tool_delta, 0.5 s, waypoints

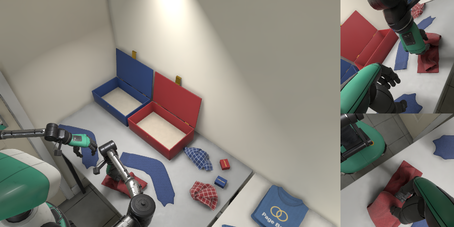R -240 1152 643, 61 74 -28, -67 67 31, 6, tips 16 36 124, 20 57 127, 4 58 125, -13 56 122, -29 58 110. L -423 1081 750, 0 100 1, -96 1 -28, 40, tips 15 -20 124, 21 -75 126, 4 -75 125, -12 -75 122, -28 -77 109. Base. Camera 1205, -1 73 69, 100 1 0

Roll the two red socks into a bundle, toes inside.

R501504496500500500531t499484500i500516498m501514500r500518500l501516499 L500500500500500500499t500500500m500500500r500500500l500500500 B500500500
